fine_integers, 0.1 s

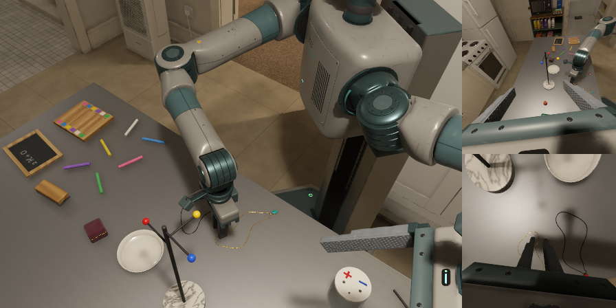R 437 230 30, 0 0 -100, 23 -97 0, 23. L 368 579 448, 65 -41 -64, -56 -82 -5, 128. Camera 517 730 919, -14 -64 -76, -98 22 0
43720,22966,2968,31169,3648,68,2256,36770,57886,44830,25418,-8151,12098,12800

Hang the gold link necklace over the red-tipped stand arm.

43696,22987,1363,31166,3654,76,2256,36774,57883,44831,25422,-8161,12111,12800
